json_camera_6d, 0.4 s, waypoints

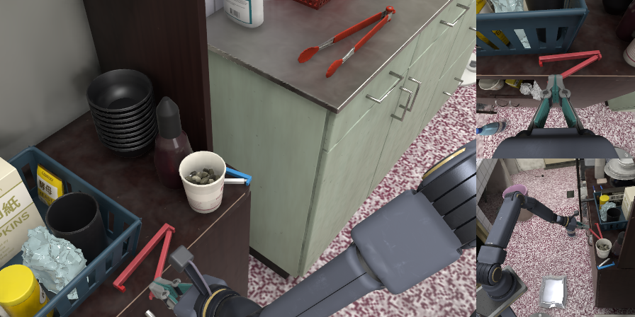R -120 204 754, -68 -3 73, 60 -59 54, 0. Camera 720, 0 -67 -74
{"arm": {"position": [-0.120, 0.204, 0.754], "rotation": [-0.420, -0.806, -0.418, 0.601, -0.592, 0.537], "gripper": 0.000}}

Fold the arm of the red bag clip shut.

{"arm": {"position": [-0.174, 0.179, 0.776], "rotation": [-0.421, -0.805, -0.418, 0.599, -0.593, 0.538], "gripper": 0.001}}
